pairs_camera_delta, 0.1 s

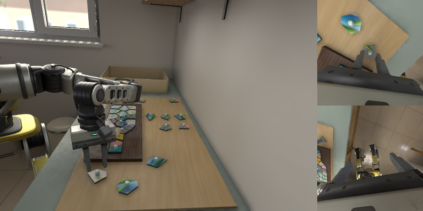R -510 -51 285, -7 92 39, -80 19 -57, 110. L -178 170 531, -1 96 29, -90 12 -42, 33. Base. Camera 431, 7 -92 -39

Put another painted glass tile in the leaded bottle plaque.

R: position x=+0 y=+0 z=+0 | L: position x=-1 y=+13 z=+6 rotation rx=+0.0 ry=+0.0 rz=+0.1 | base forward=+0 left=+0 turn_left=+0.0
